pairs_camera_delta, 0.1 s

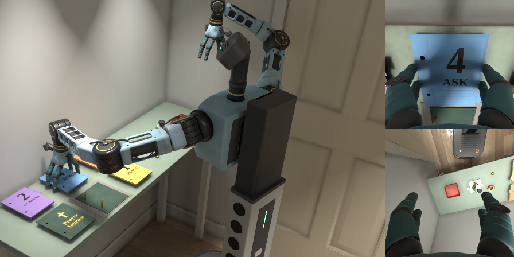R 90 -338 2073, -8 87 48, -69 30 -66, 112, tips 19 -66 131, 19 66 131, -19 66 131, -19 -66 131. L -512 194 1816, -9 87 48, 49 -38 78, 112, tips 19 65 130, 19 -65 130, -19 -65 130, -19 65 130. Base. Camera 1104, 8 -87 -48

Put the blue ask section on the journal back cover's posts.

R: position x=+0 y=+0 z=+0 rotation rx=+0.0 ry=+0.0 rz=+0.0 thumb thumb_x=+0 thumb_y=+0 thumb_z=+0 index index_x=+0 index_y=+0 index_z=+0 middle middle_x=+0 middle_y=+0 middle_z=+0 ring ring_x=+0 ring_y=+0 ring_z=+0 | L: position x=+0 y=+0 z=+0 grip=-16 thumb thumb_x=+0 thumb_y=-16 thumb_z=+3 index index_x=+0 index_y=+21 index_z=+5 middle middle_x=+0 middle_y=+20 middle_z=+5 ring ring_x=+0 ring_y=-21 ring_z=+5 | base forward=+0 left=+0 turn_left=+0.0
